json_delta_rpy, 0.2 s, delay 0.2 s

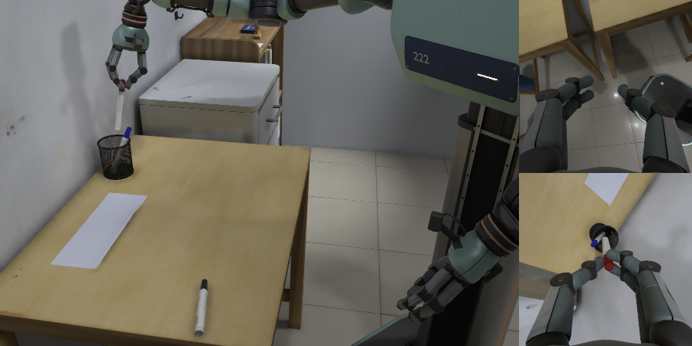R 467 -717 261, 26 -7 -96, 96 -11 27, 2, tips 0 -9 145, 12 9 146, -12 11 147. L 359 158 135, 45 -40 -80, -83 -52 -21, 34, tips 0 26 145, 12 -25 147, -12 -25 146. Camera 894 516 690, -50 -72 -48, -82 57 0

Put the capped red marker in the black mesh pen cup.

{"right": {"position": {"x": 6.5, "y": 8.7, "z": -14.6}, "rotation": {"roll": -0.4, "pitch": 0.5, "yaw": 0.0}, "grip": 0.00}}
